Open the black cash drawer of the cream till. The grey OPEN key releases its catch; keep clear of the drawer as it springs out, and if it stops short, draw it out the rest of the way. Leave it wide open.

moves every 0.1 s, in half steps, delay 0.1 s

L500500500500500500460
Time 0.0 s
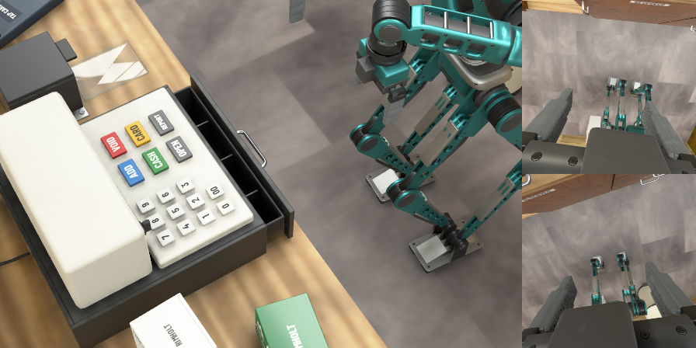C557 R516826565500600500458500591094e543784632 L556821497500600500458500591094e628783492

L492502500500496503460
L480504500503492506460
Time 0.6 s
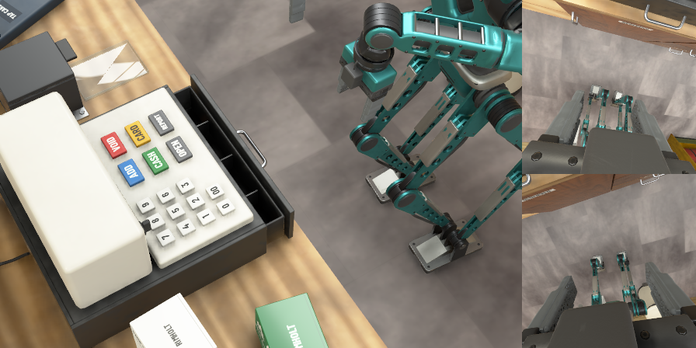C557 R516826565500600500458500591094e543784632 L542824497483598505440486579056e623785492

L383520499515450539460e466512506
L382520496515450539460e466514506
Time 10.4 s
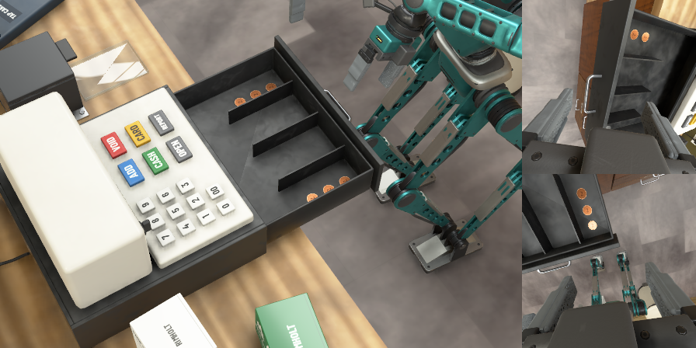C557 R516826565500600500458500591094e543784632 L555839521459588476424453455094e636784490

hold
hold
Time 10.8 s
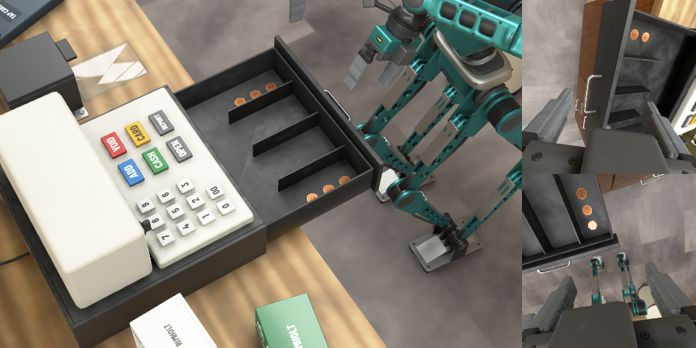C557 R516826565500600500458500591094e543784632 L555839521459588476424453455094e636784490

hold
hold
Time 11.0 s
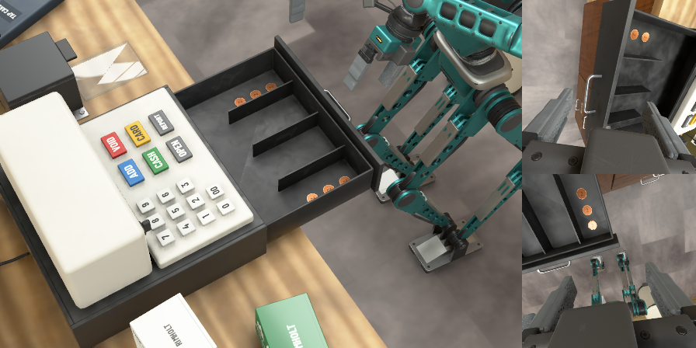C557 R516826565500600500458500591094e543784632 L555839521459588476424453455094e636784490

done
